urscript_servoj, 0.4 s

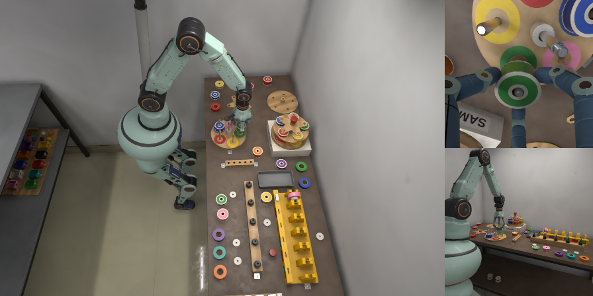R joints 5 19 122 2 32 -96, 386 -37 86, 0 0 -100, 0 100 0, 46, tips 0 -32 146, 26 15 146, -27 15 146. Torso joints 270. Base. Camera 242 -947 1290, 3 54 -84, 100 -5 0
servoj([0.0915, 0.3258, 2.1237, 0.0262, 0.5527, -1.6823])
rq_move(173)
set_thumb([0.000, -0.032, 0.146])
set_index([0.026, 0.015, 0.146])
set_middle([-0.027, 0.015, 0.146])
set_torso([0.270])
set_base([0.000, 0.000, 0.0000])

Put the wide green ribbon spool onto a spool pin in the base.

servoj([0.0924, 0.4097, 2.1356, 0.0312, 0.4545, -1.6885])
rq_move(199)
set_thumb([0.000, -0.020, 0.142])
set_index([0.010, 0.006, 0.140])
set_middle([-0.011, 0.007, 0.140])
set_base([0.000, 0.000, 0.0002])
